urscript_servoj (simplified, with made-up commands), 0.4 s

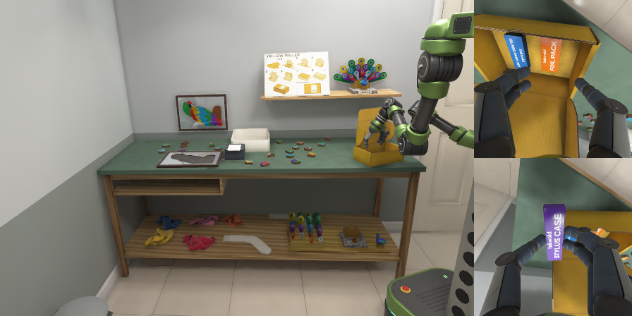R joints -30 0 118 -50 -109 -80, 488 -111 128, 39 1 -92, -11 99 -3, 25, tips 0 -18 146, 12 26 146, -12 21 147. L joints -25 16 100 -39 -110 -74, 569 62 117, 30 -13 -94, 3 99 -13, 69, tips 0 44 145, 12 -43 147, -12 -43 146. Torso joints 636. Base. Camera -906 1356 703, 90 -29 -33, -32 -95 -4
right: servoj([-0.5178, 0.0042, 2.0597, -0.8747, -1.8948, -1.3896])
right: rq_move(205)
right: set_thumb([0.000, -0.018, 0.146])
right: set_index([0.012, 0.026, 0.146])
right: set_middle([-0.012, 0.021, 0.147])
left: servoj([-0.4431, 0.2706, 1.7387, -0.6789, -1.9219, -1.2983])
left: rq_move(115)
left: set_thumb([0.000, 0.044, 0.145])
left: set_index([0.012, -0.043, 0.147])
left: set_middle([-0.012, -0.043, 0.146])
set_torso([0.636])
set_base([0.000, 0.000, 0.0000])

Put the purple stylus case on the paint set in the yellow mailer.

right: servoj([-0.5020, 0.3201, 1.6765, -0.8220, -1.9387, -1.3817])
right: rq_move(236)
right: set_thumb([0.000, -0.013, 0.144])
right: set_index([0.012, 0.025, 0.146])
right: set_middle([-0.012, 0.014, 0.145])
left: servoj([-0.0740, 0.2519, 1.7665, -0.3009, -1.9030, -1.5885])
left: rq_move(114)
set_base([0.000, 0.000, -0.0001])
